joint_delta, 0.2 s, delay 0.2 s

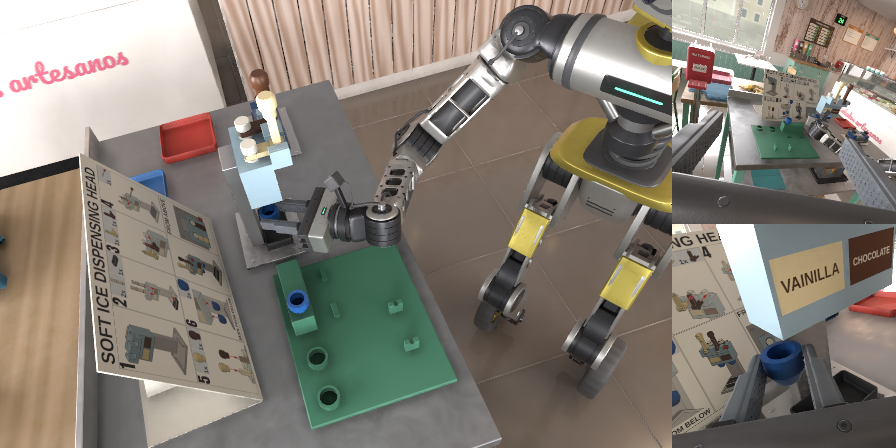R joints 36 26 -29 88 -46 -93 -109, 568 -418 113, 43 -90 -9, -90 -43 0, 34. L joints 32 54 40 112 -63 88 -8, 348 337 395, 59 -80 -7, -80 -60 8, 110. Torso joints 392. Camera 895 131 833, -41 -48 -78, -66 75 -11

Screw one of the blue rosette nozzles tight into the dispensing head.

R542471507425457432511466
